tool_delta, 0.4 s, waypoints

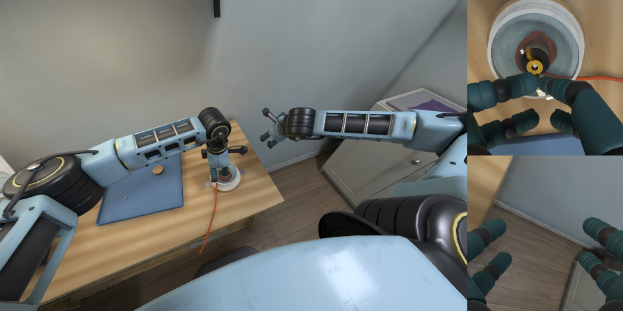R 155 442 449, -8 76 64, 64 -45 62, 66, tips 19 -41 126, 19 41 125, -19 41 125, -19 -41 126. L -48 485 290, 0 100 0, 8 0 -100, 0, tips 1 1 133, 19 -13 106, -19 -13 106, -19 12 105. Base. Camera 554, 0 80 60, 100 0 0

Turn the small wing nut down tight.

R500501501501500499501t500500500i500501500m500500500r500500500 L466501473512509481500t499492496i500500499m500500500r500501501 B500500500
